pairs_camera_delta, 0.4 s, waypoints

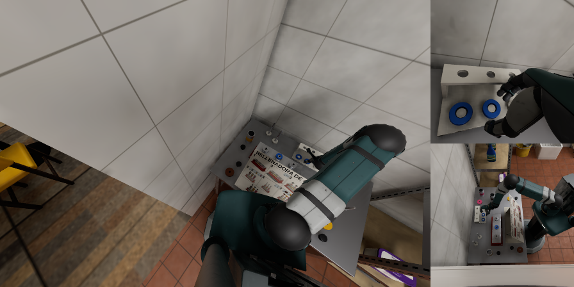R 626 115 948, -11 25 96, 96 -22 17, 51, tips 15 14 124, 24 80 126, 6 80 125. Base. Camera 931, 0 -51 -86

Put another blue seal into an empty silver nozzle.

position x=+7 y=+7 z=+30 grip=+1 thumb thumb_x=+0 thumb_y=-1 thumb_z=+0 index index_x=+0 index_y=+1 index_z=+0 middle middle_x=+0 middle_y=+1 middle_z=+0 | base forward=+0 left=+0 turn_left=+0.0
